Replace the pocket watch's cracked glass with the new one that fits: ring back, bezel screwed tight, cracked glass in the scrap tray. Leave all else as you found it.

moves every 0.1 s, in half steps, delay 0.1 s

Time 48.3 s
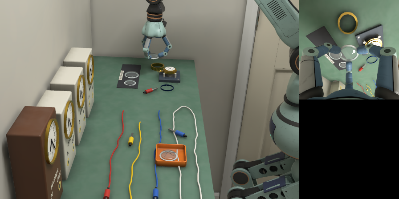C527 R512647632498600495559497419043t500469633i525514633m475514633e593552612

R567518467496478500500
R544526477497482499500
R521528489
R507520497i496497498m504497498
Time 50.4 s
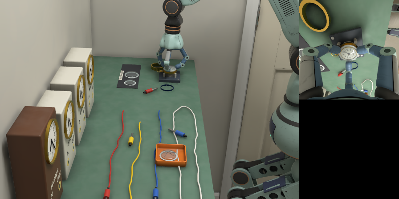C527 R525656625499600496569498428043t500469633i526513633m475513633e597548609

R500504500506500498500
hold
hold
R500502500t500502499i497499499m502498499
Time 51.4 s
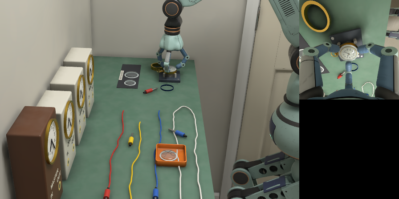C527 R525656625500600500569500428049t500466637i528515633m472515633e597548609

R499480498t500501498m498502502
R497472488i501502502m499502502
R496470471
R493478447t500499500
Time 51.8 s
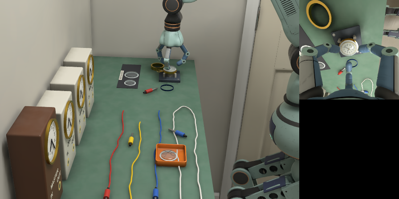C527 R524650622500600500569500428051t500467635i530517635m470517635e600547607

R488488425
R485506413
R485524415
R490542441
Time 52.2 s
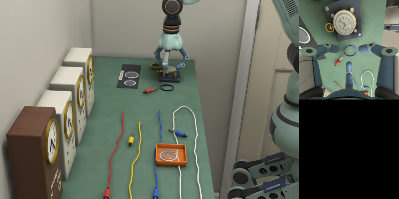C527 R522651604500600500569500428052t500466635i530517635m470517635e598547603

R496556469
R500548489
R501532497
R500516500
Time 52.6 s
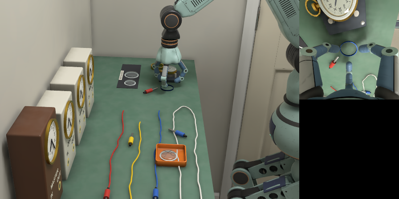C527 R521661600500600500569500428052t500466635i530517635m470517635e593550602

hold
R500502500
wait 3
R500502500
R501506502
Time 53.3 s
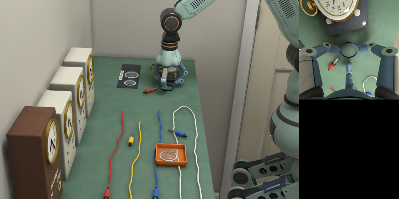C527 R521662600500600500569500428052t500466635i530517635m470517635e593550602

R501508502
R500510500
R500512500
R500512500
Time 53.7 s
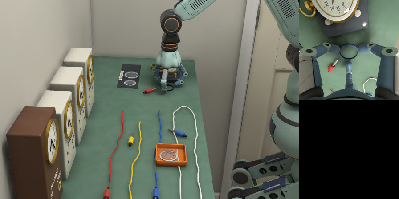C527 R522664600500600500569500428052t500466635i530517635m470517635e592551602

R500510500
R500500500
hold
hold
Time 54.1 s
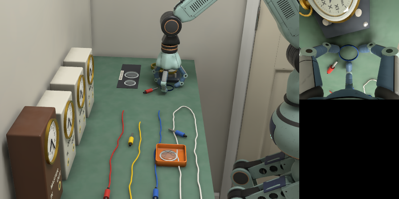C527 R522665600500600500569500428052t500466635i530517635m470517635e592551602

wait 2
Ri499500500
Rt500502499i496499498m503498498
R500502500t500505498i495498498m504498498
R500504500t500505498m504498498
R500504500i497498499m503498499
Rt500498501m502499499
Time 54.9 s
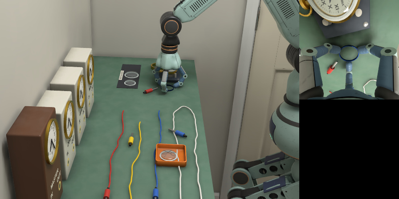C527 R522665600500600500569500428045t500470633i526516633m473515633e591551602

Rt500500501i496497498m505497498
Rt500501500i495496497m506497497
Rm505497498
Rt500503499i496498498
R500498500m503498499
R500492500
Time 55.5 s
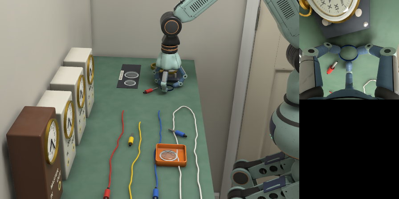C527 R522665600500600500569500428043t500468634i525514632m475514632e592551602

R500476500498500501500
R501460502496500502500
R503440512494500502500
R503426527494500502500
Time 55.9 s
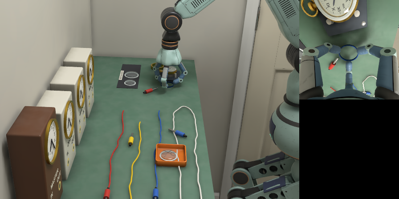C527 R522660600499600498569499428043t500469634i525515632m475514632e594549602

R508440555494500501500
R514468583494500501500
R514492594494500501500
R513508586494500502500i497497499
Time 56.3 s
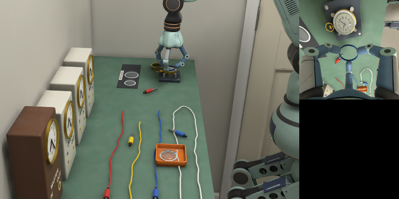C527 R524648614498600493569496428043t500469634i525515632m475514632e601546607

R510518559
R506524530
R503520512
R500508504
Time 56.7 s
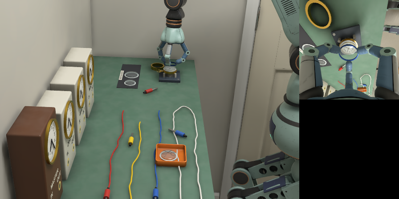C527 R525652625497600491569495428043t500469634i525514633m475514632e600547610

hold
hold
hold
R499504498
R498508496t500503498m502498499
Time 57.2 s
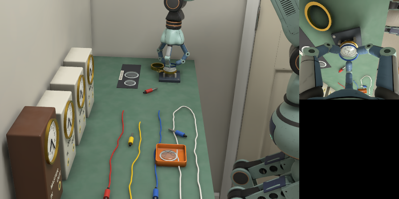C527 R525652625497600491569496428043t500469634i525514633m475514632e599547610

R500510496
R501508497
R500506500
R499504498
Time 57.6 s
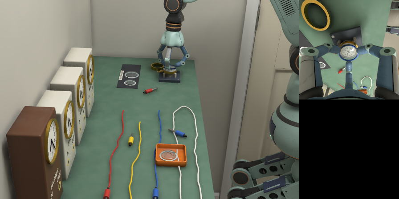C527 R525654625497600491569496428043t500469633i525514633m475514632e599548610

hold
R498500496
R498500494
R498502494506500498500
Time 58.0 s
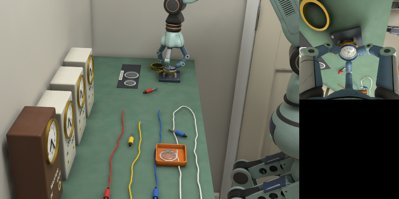C527 R525654624497600491569496428042t500469633i525513633m476513632e599548610

R498502496511500495500t500504498i496497499m504499499
R499504498512500497500
R499506498510500498500
R499504498506500498500
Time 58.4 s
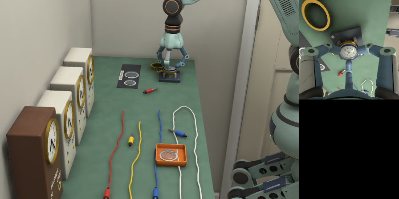C527 R525655624499600498569499428040t500469633i526513633m478512631e598548609

hold
Ri494498498
R502504499
Rt500502498i496499498m501499500
Rt500501500i499500500m501500500
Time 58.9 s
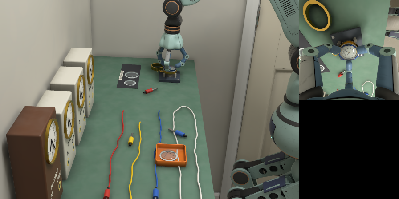C527 R525655624500600500569500428040t500469633i526513633m478512630e598548609

R500502500t500498502i502501500m499501500
R500500500t500496505i504502500m497502500
Rt500494507i508505506m492505506
R500498500t500494507i508506508m489506510
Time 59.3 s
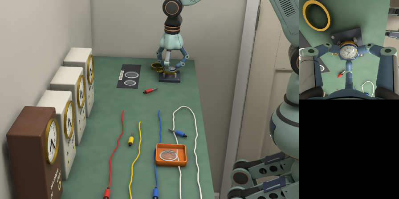C527 R525655624500600500569500428048t500465637i529515634m476514631e598548609

R500494500m492505509
R500484500t500498502m492505508
R499474503500504500500t500498501i500500501m497502503
R493470514500510500500t500499500m499501501
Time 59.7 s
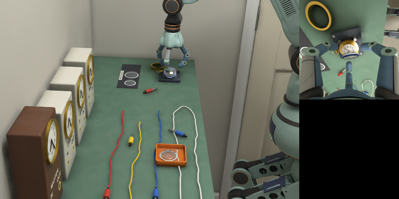C527 R525652624500600500568500427063t500461642i535520641m465520642e599547608

R485472532500516500500
R475482554500520500500t500501499
R468494572502520499500t500500499
R465504580502520499500
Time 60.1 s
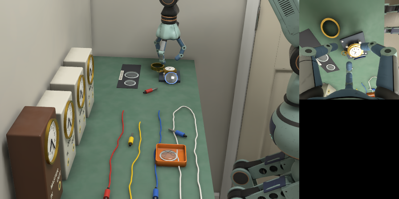C527 R520647635500600500558500418063t500461641i535519641m466520641e595550612

R467518575500520500500
R475538554500518500500
R484548533501516502500
R494540516501510502500
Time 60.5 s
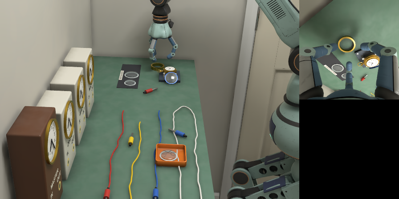C527 R514655648500600500546500411063t500461641i535519641m466520641e587557618

R500524504
R500512500
R499504498
hold
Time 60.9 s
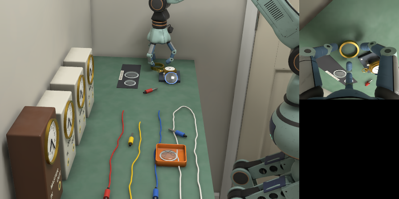C527 R513658648500600500544500410063t500461641i535519641m466520641e586558619

R502502499
hold
hold
R500478496506488498500t500501499i498500498m501499498
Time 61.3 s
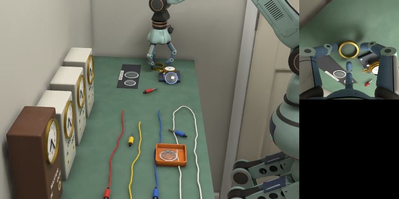C527 R514658648500600500544500410063t500461641i535519641m466520641e586558619

R502456488509476496500t500503499i497499499m503498499
R510452463510470498500t500505499i494497499m505497499
R517458438510470498500t500500499i500500499m500500499
R525474420511472495500t500498500
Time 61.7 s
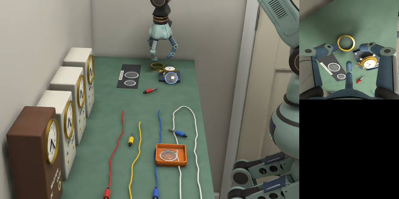C527 R516649641501600508562505422055t500464640i531518640m469518640e592553613

R528490408511472495500t500498500
R529500405511470495500i501501500
R528504408509472496500
R524520418509472496500
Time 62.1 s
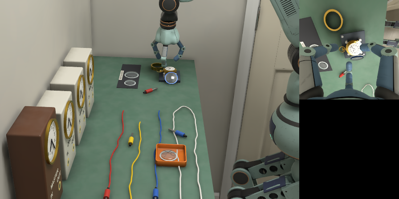C527 R522648623501599516576509436060t500462640i533519639m467519639e597548606

R519536433509472496500
R511542460505484496500
R506540482
R501530497
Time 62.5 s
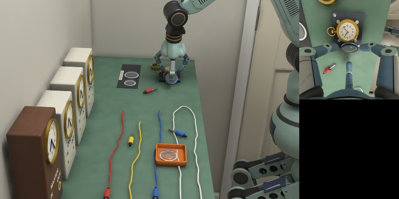C527 R526656611501598522585511449060t500462640i533519639m467519639e597547601

R500520500498500501500
R500514500
R500510500
R500506500
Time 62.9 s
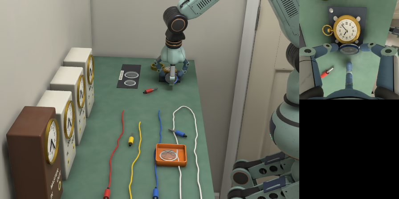C527 R526660611501598521585510449060t500462640i533519639m467519639e596548601

hold
R501502502
hold
hold
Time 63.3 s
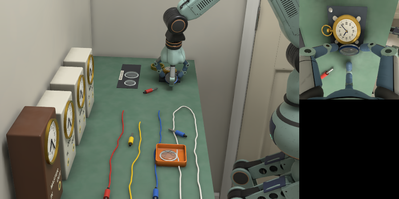C527 R526660611501598521585510449060t500462640i533519639m467519639e596548601

hold
R500502500t500504496i496497495m504498495
R500504500t500505496i498498499m503499499
R500504500t500504498i496497499m505497499
Rt500501498i499499497m501499497
R500502500t500500501i498499499m501499499
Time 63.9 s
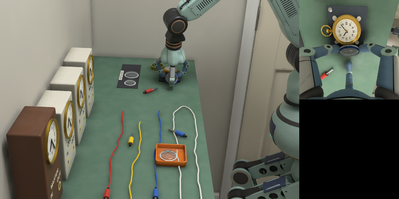C527 R526661611501598521585510449052t500466637i530517638m471517637e595549601

Rt500501501i497498498m503499498
Rt500501502m502499500
Rt500503499i496498498m503498498
Rt500503498i497498498m502498498
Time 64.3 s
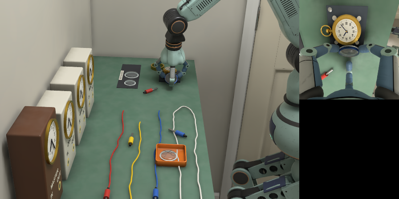C527 R526661611501598521585510449049t500466638i528517636m473516635e595549601

Rt500503497m502499498
Rt500504497i497496497m503499497
R498498496492500501500t500503497i498497497m501500498
R499496494481500502500t500502498
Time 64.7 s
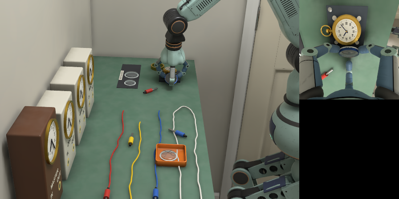C527 R526661611501598520585510449045t500467636i527517634m476514632e596549602

R499496494478500500500t500501498i499498498m498501500
R499498492480500500500t500501499i499498499
R500498489481500502500
R500500489484500503500t500501500
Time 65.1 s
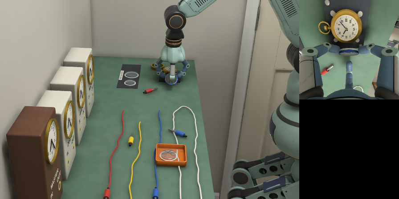C527 R525661609501600507585503448047t500467634i527517633m475515632e596548603

R499500492486500502500
R499502492487500499500t500501500i500498500
R501502491489500500500
R500502489489500500500
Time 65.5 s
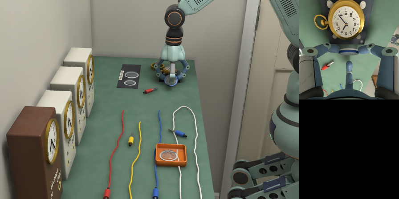C527 R525661607500600494585497448048t500466635i528517633m474515632e596548605

R501502491i499499499m499500500
R498502496496500500500
hold
hold
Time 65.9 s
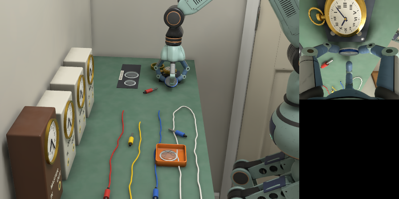C527 R525661605500599490585495448048t500466635i528517633m474515632e596549605

hold
R501502497503500501500
R501504493504500500500
R500504489504500500500
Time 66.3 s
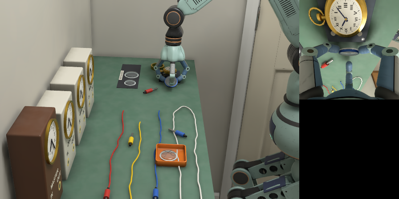C527 R525661605499600491585496448048t500466635i528517633m474515632e596549605

R500506489506500499500
R501506491506500499500
R500506489506500499500
R500506489506500499500
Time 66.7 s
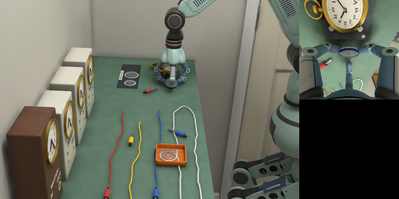C527 R525663603500600495585498448048t500466635i528517633m474515632e595549603

R500506489506500499500
R499508492506500499500
R499508494504500500500
hold
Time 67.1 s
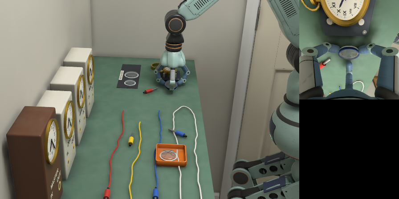C527 R525664601500600500585500448048t500466635i528517633m474515632e594549602

R502502499
R500502500
hold
hold
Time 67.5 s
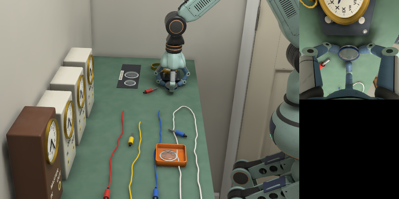C527 R525665600500600500585500448048t500467635i528517633m474515632e594549602

hold
R500498500
R500496500t500501500i499500500
R501496502t500498503i502501503m498501502
R500496504t500497504i503502504m497502503
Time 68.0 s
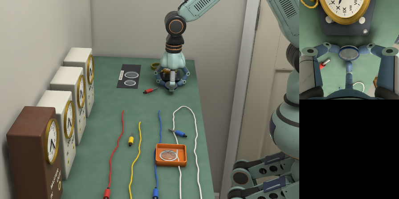C527 R525664600500600500585500448048t500466635i528517633m474515632e595549602

R501496506t500497503
R501496506t500499500i501500502m497502503
Rt500501498
hold
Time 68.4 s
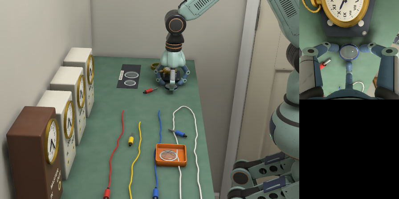C527 R525663602500600500585500448055t500464638i531519637m470517636e595549603

hold
Rt500499501
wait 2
Rt500502499i499499500m501499500
R503502501t500505498i496497499m505497499
R503504501t500502499i499499500m501499500
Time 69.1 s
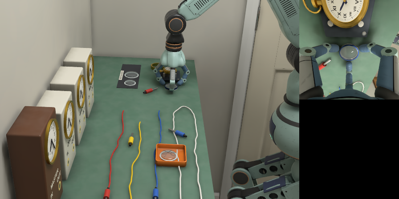C527 R525664602500600500585500448052t500466636i530517637m470517636e595549603

R500504500t500503499i497498498m504498498
Ri497498498m503498498
Rt500502499
Rt500502499i497498499m503499499
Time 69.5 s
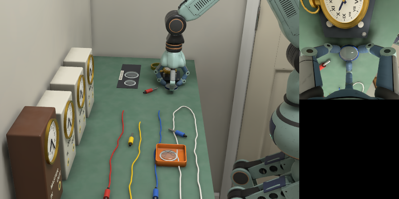C527 R525664602500600500585500448045t500468635i527515635m474515635e595549603

Rt500502498m502499498
Ri499500499m501500499
Rt500500499i500500499m500500499
hold
R500502500t500501500i498499499m501499500
Rm502499499
Rt500503497i496498496m504498497
hold
Rt500504498i496497497m504498498
hold
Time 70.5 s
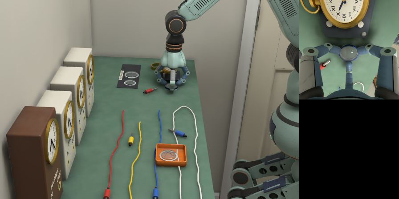C527 R525664602500600500585500448043t500469632i525515632m475514632e595549603

Ri497498499
hold
R500498500
R500494500
R500490500
R500488500
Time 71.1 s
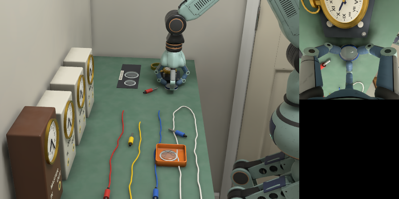C527 R525663602500600500585500448043t500470633i525515632m475515632e595549603

R500488500
R500488500
R500492500
R500496500
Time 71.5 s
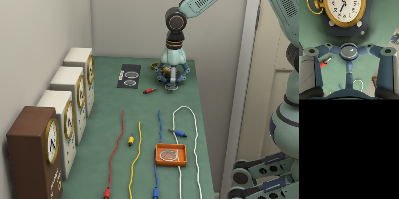C527 R526661602500600500585500448043t500470633i525515632m475515632e597548602

Rt500504498m503496498
hold
R501498497
R504494483500496500500
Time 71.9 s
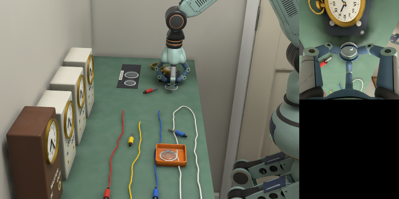C527 R526661602500600500585500448043t500470633i526515633m475514632e597548602

R507490465501492497500
R511492443501490497500
R513498429500492500500
R517506428498492501500m505499498
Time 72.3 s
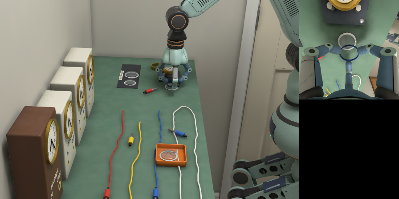C527 R528659592501600501588500453043t500470633i526515633m475513632e598547599

R515512433498492501500
R509522455
R505526476500498500500
R501520491
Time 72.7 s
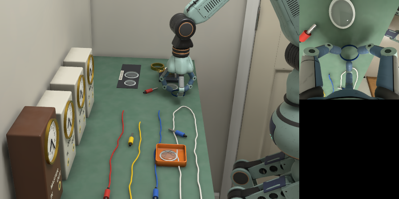C527 R530663580500600501590500456043t500471632i526515633m475515632e597547596

R501512497
hold
hold
Rt500502499i497498499m503498499
